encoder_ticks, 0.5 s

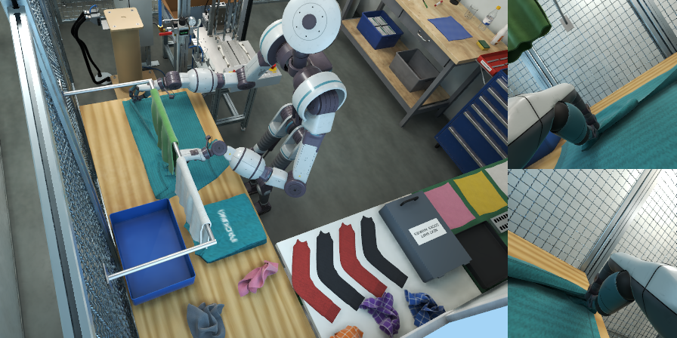R joints 14 24 7 97 10 -28 15, 727 -464 40, 57 -10 -82, 80 -15 58, 0, tips 19 50 153, 30 58 154, 6 64 154. L joints 18 21 -37 112 -34 -51 56, 646 48 45, 57 -1 -82, -82 1 -57, 0, tips 19 -51 153, 30 -63 155, 4 -61 155. Torso joints 539. Base. Camera 968 1044 1669, -36 -44 -82, -90 39 19
2203,2317,2123,3154,2158,1729,2219,0,19,50,153,30,58,154,6,64,154,2254,2283,1622,3325,1656,1464,2690,0,19,-51,153,30,-63,155,4,-61,155,539,0,0,2048

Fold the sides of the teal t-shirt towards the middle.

2203,2317,2123,3153,2158,1730,2219,0,23,68,146,29,53,152,6,63,152,2253,2284,1622,3326,1656,1464,2691,0,24,-71,144,30,-52,150,6,-60,152,539,0,0,2048
